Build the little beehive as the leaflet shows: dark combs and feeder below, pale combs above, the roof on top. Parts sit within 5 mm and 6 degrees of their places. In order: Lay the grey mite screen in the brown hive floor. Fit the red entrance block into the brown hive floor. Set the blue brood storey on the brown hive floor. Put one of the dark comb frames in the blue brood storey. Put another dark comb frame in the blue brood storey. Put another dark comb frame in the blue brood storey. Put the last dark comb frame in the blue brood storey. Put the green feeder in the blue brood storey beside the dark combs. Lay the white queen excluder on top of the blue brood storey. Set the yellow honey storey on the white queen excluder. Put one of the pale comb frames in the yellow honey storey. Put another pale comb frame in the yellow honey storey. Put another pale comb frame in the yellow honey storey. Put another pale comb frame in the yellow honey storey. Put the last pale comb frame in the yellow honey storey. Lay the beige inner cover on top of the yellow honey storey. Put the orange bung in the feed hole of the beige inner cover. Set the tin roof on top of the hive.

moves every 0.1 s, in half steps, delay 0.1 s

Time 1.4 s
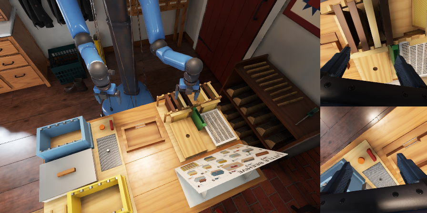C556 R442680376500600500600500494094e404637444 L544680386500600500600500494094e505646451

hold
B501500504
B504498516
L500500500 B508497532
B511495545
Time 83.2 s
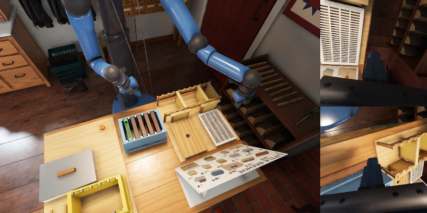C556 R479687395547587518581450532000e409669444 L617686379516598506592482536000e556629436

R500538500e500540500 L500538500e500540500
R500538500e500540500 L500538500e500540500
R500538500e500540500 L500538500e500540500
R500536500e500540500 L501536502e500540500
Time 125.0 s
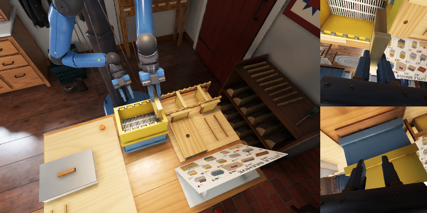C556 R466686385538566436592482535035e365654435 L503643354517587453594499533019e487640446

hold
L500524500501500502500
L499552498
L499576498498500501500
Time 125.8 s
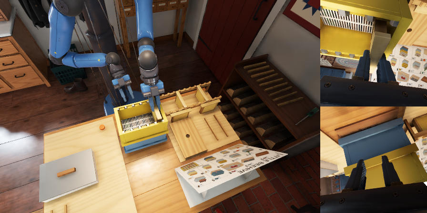C556 R466686385538566436592482535035e365654435 L503663354516586452595501533019e486647454

L500516500
L499504503
L498502505
L499504504
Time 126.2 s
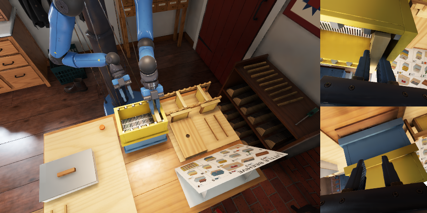C556 R466686385538566436592482535035e365654435 L503668354517586451594500533019e486649456

L501508502503500501500
L500508500505500502500
L500506500
hold
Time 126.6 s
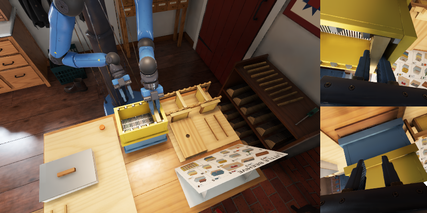C556 R466686385538566436592482535035e365654435 L503669354516587453594501533019e486649455

hold
L500500500
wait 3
L500500500500500500510
L500500500500500500505
hold
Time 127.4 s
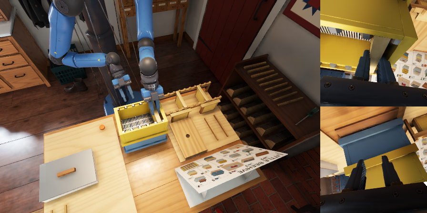C556 R466686385538566436592482535035e365654435 L503670354516587453594501533019e486649455

hold
hold
hold
L500486500
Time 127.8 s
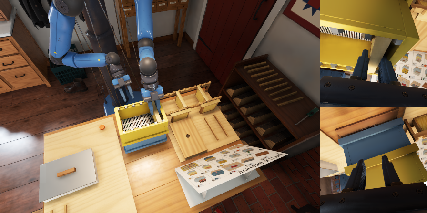C556 R466686385538566436592482535035e365654435 L503670354516587453594501533024e486649455

L499462498
L503444501
L510436509
L530454525
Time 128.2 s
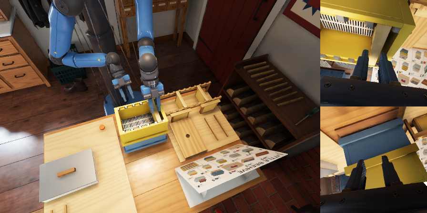C556 R466686385538566436592482535035e365654435 L503663354516587453594501533024e487647453

L556486544
L573514557500498500512
L580532563
L580538563
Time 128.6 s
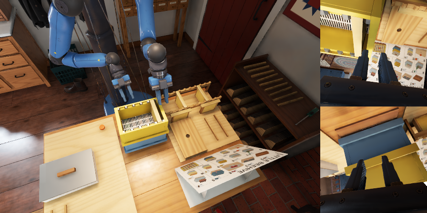C556 R466686385538566436592482535035e365654435 L514658363516587453594501533024e492650457

L579540561
L579540561502498499500
L579540561
L579540561
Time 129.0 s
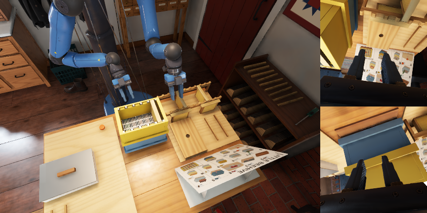C556 R466686385538566436592482535035e365654435 L532667377516587453594501534036e497656469

L580542563500498500500
L580540563
L580540563
L579540561
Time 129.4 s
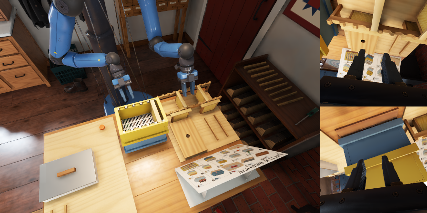C556 R466686385538566436592482535035e365654435 L550676390517587453594501535036e502660479

L579540561
L577542562499498498500
L575546561
L562546548500498500500
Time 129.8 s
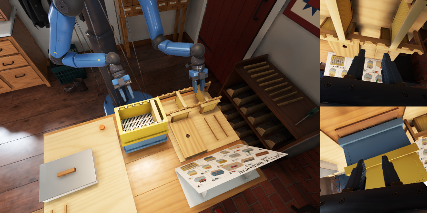C556 R466686385538566436592482535035e365654435 L568686404517587453594500535036e506661486

L541542532
L521530518
hold
L500502500
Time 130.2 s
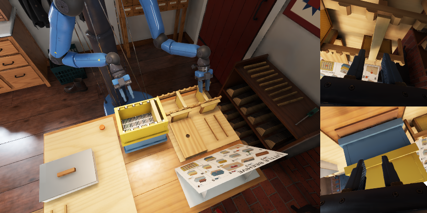C556 R466686385538566436592482535035e365654435 L578694412517587453593501536036e508661489

hold
hold
L499516498
L499532498499498498500
